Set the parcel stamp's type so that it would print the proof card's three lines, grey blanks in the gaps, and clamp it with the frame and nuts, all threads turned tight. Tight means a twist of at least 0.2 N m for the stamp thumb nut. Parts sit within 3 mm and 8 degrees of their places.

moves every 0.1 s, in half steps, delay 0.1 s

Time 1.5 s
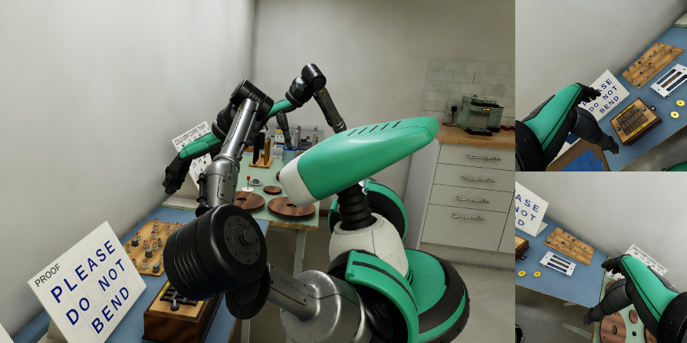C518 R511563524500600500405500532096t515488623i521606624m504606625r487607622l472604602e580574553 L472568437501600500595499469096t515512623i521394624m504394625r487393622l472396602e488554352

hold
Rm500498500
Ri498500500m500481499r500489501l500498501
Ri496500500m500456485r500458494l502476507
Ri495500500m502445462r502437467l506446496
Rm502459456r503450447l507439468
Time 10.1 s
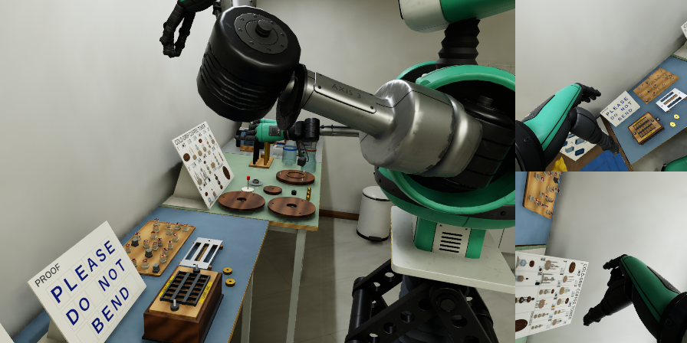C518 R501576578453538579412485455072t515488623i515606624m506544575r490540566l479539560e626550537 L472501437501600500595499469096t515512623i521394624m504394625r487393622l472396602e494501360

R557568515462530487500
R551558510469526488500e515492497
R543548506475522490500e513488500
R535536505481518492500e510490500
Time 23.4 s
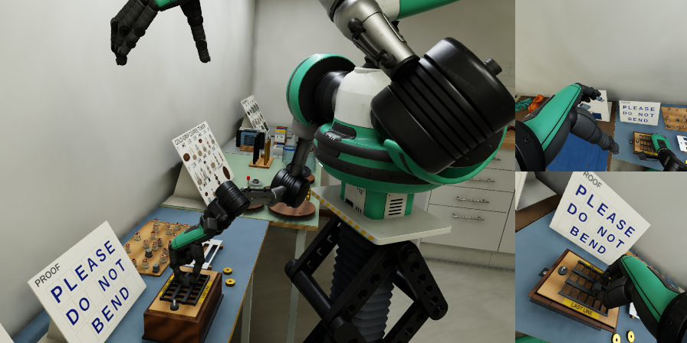C518 R466625444505600495402506520003t515535624i516560625m506545563r490543556l478542551e528593515 L463501396489594533594499533096t515512623i521394624m504394625r487393622l472396602e539507340

R500500500500500500500
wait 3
Rt500509498i501491497
Rt500504499i500496499
R501502498t501500500i500501500
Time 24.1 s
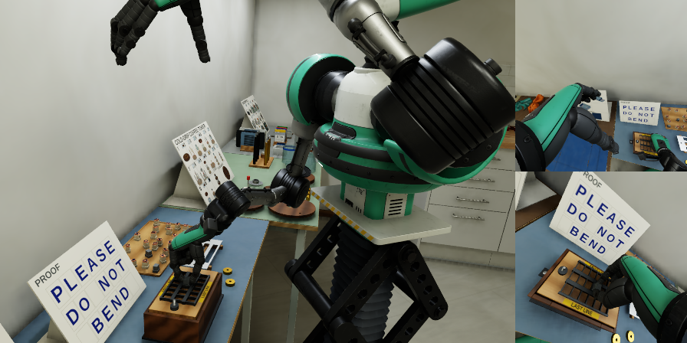C518 R466625444505600495402506520003t515534624i516560625m506545563r490543556l478542551e528593515 L463501396489594533594499533096t515512623i521394624m504394625r487393622l472396602e539507340

Rt500499500
R501504498498498499500t500499500i500502500
Rt500498499i500503500
hold
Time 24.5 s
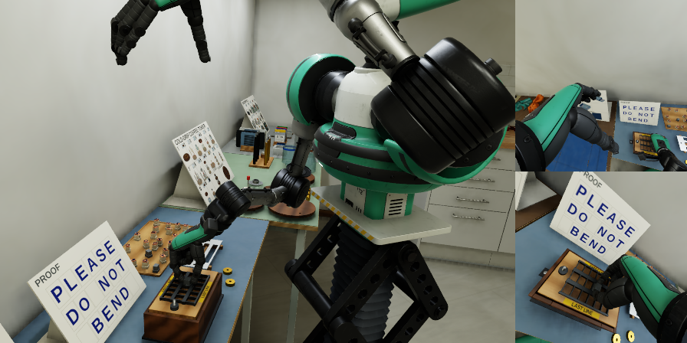C518 R466625444505600495402506520006t515532625i516560625m506545563r490543556l478542551e528593515 L463501396489594533594499533096t515512623i521394624m504394625r487393622l472396602e539507340

R500502500501500498500i499504500
Ri499504501
R500502500
Ri499504501
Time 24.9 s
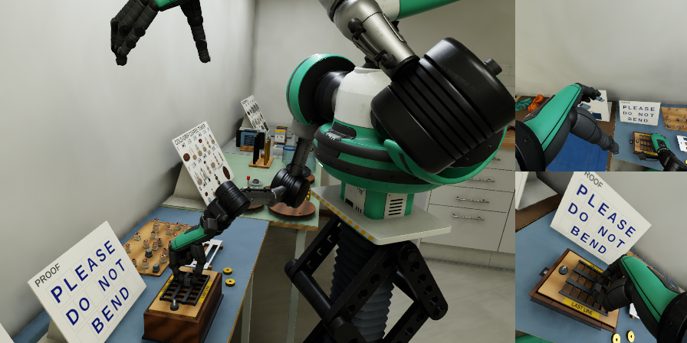C518 R466625444506600495402506519008t515531624i516561624m506545563r490543556l478542551e528593515 L463501396489594533594499533096t515512623i521394624m504394625r487393622l472396602e539507340

hold
R500502500i499505501
R500500500
R500498500
R500490500
R499478502t500499501i500501501m500500502r500499502l500499501
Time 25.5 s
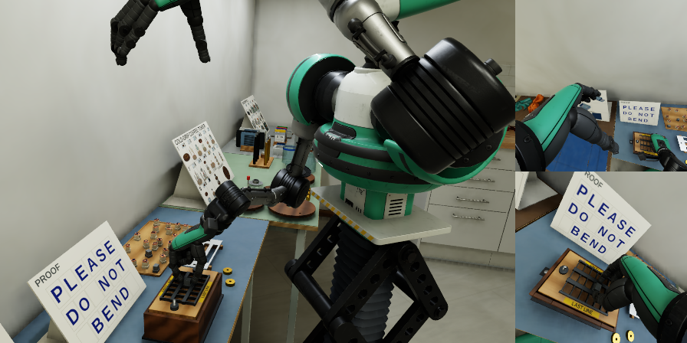C518 R466625444506600495402507519010t515531623i515566626m506545563r490543556l478542551e528593515 L463501396489594533594499533096t515512623i521394624m504394625r487393622l472396602e539507339

R493466512500502500500i500498500m500499505r500498504l501498503
R484462526502506501500m500497506r500497505l501498506
R467472551502512501500m500500505r500499506l500499503
R452486577503518500500m500500504l500500502
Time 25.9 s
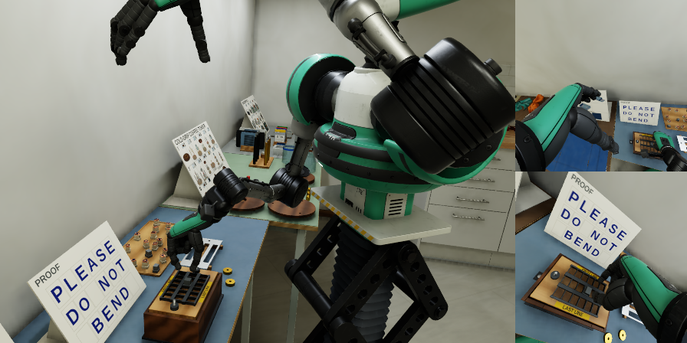C518 R464618447505600495403506522009t515530624i515565626m507543568r490540560l478540555e526592515 L463501396489594533594499533096t515512623i521394624m504394625r487393622l472396602e539507340

R442498595504522501500m500501504r500500504l500500502
R437502601503522502500m500500502r500500502e489488543
R437510601504522501500m500500502r500500502e489486543
R439520599504524501500m500500502l500500502e493488535
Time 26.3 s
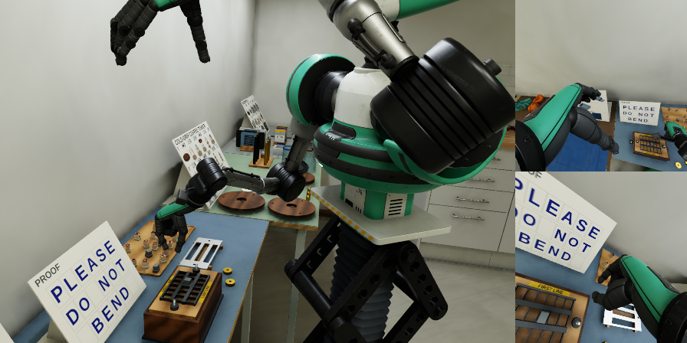C518 R451618468504600497407505537010t515530624i515565626m507544572r490540565l478540557e525591523 L463501396489594533594499533096t515512623i521394624m504394625r487393622l472396602e539507339

R440534595503524502500
R442546592503522502500m499500502l501500501
R447550583503520502500
R452552577503520502500l501499501
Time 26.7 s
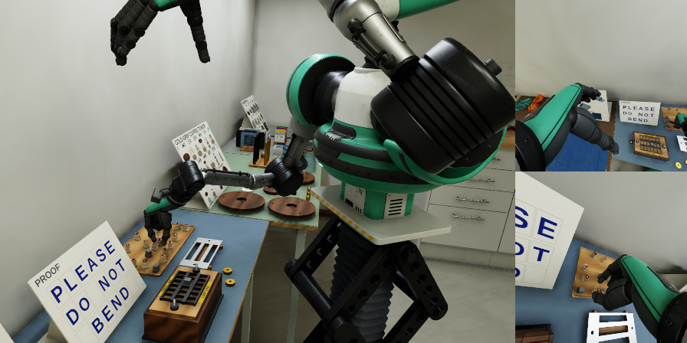C518 R437628490503600499416503554009t515530624i515565626m506543574r490541566l479540559e524588530 L463501396489594533594499533096t515512623i521394624m504394625r487393622l472396602e539507339

R459544564503518502500
R469534549503514502500
R479524532502508501500
R489514520
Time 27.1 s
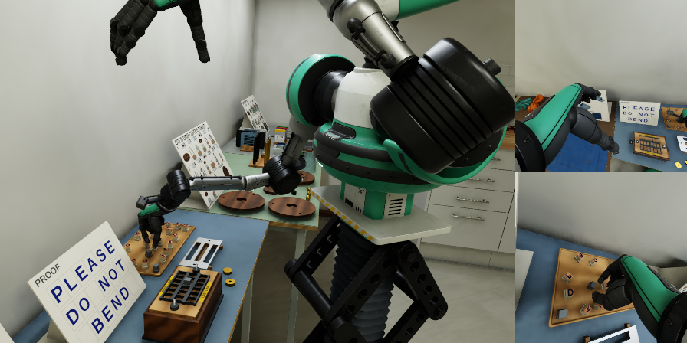C518 R430635501502600500422501562009t515530624i515565626m506543574r490540566l479539560e522588530 L463501396489594533594499533096t515512623i521394624m504394625r487393622l472396602e539507339

R495506509
R498502503
R499500502
R500500500
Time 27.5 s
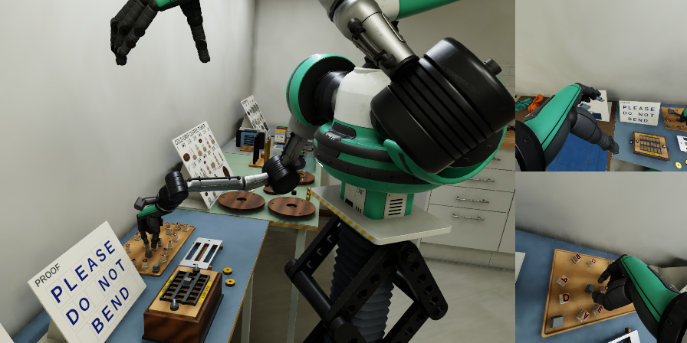C518 R429636503502600500422501563009t515530624i515565626m506543574r490540566l479539560e522588530 L463501396489594533594499533096t515512623i521394624m504394625r487393622l472396602e539507340

hold
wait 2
R498508499499502502500
R495516496499504502500
R495522496e494500495
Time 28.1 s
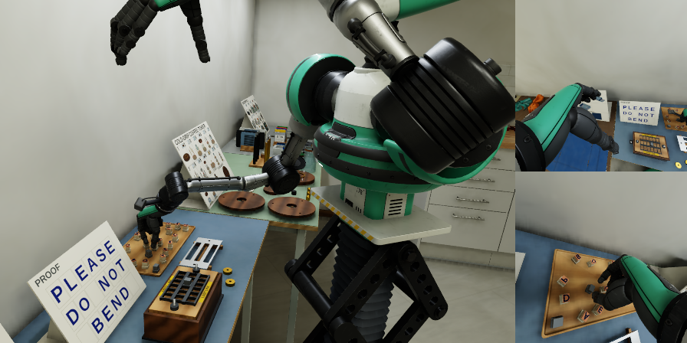C518 R429637503501600500422501563009t515530624i515565626m506543574r490540566l479539560e522588530 L463501396489594533594499533096t515512623i521394624m504394625r487393622l472396602e539507340

R497524498e496498499
R500518500
R500512500t500503500i501496500
R500506500t500505500i501494500
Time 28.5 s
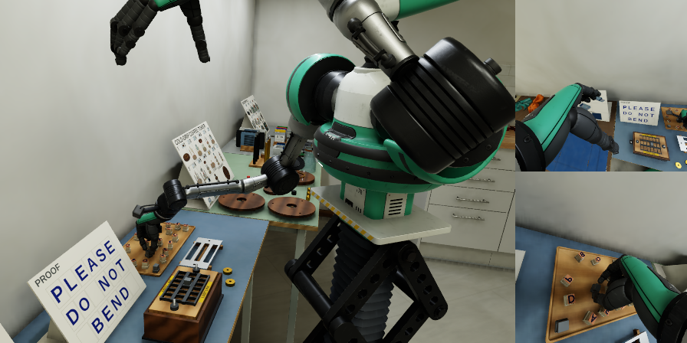C518 R428642502501600500423501564009t515530624i515565626m506543574r490540566l479539560e521588529 L463501396489594533594499533096t515512623i521394624m504394625r487393622l472396602e539507339

R500502500t500505500i501494500
Rt500505500i500494500
Rt500503499i500496499l500500499
Rt500507498i501491497m500500498r500500498l500501498
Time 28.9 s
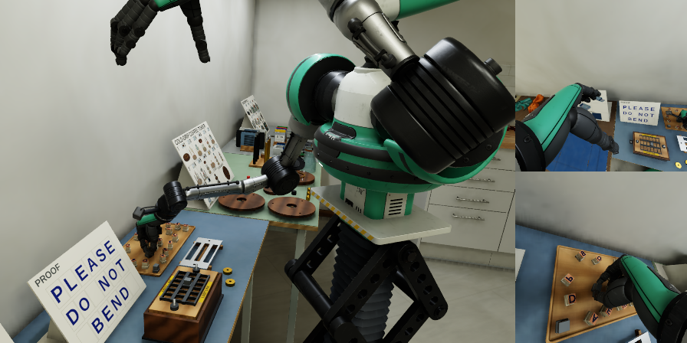C518 R428643502501600500423501564004t515533625i516560626m506543574r490540566l479539560e521588529 L463501396489594533594499533096t515512623i521394624m504394625r487393622l472396602e539507339

Rt501512496i502488495m501500497r500500497l501500497
Rr500500497l501500497
R500498500t501514496i502488496m500500497r500500497l501500497
R500486500m500500497r500500497
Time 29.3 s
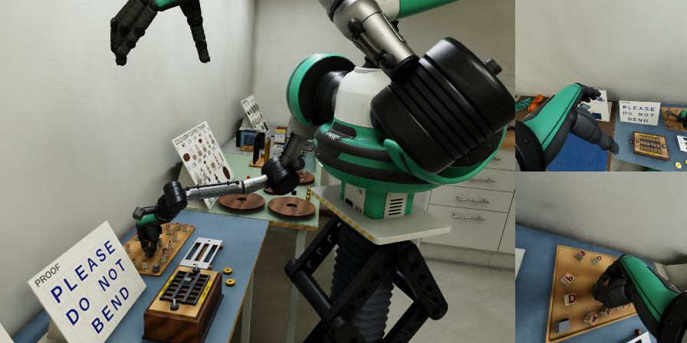C518 R428643502501600500423501564003t515534624i516559625m507544572r490540563l479539557e521588529 L463501396489594533594499533096t515512623i521394624m504394625r487393622l472396602e539507339

R501470498m500500497r500500497l500500498
R508448493498496499500
R519434482494490498500m500500497r500501497l500500498
R538434459491484495500
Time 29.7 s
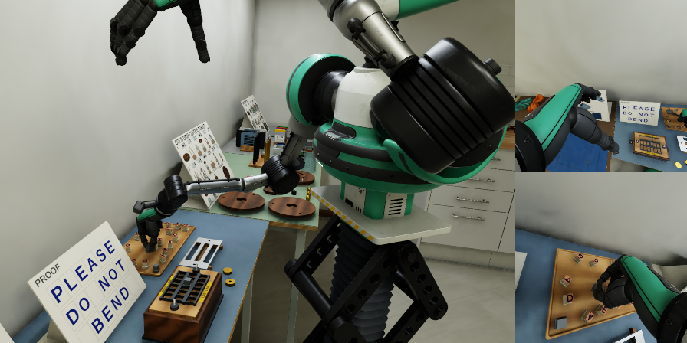C518 R429637502501600499422501563002t515534625i516559626m507544569r490540560l479539554e521587530 L463501396490594533594499533096t515512623i521394624m504394625r487393622l472396602e539507339

R558440436488480493500
R569446427485476493500t502512496m500500497r499501498l500501499e524504509
R571452424484476495500e523504506
R572458422484476495500e522506497
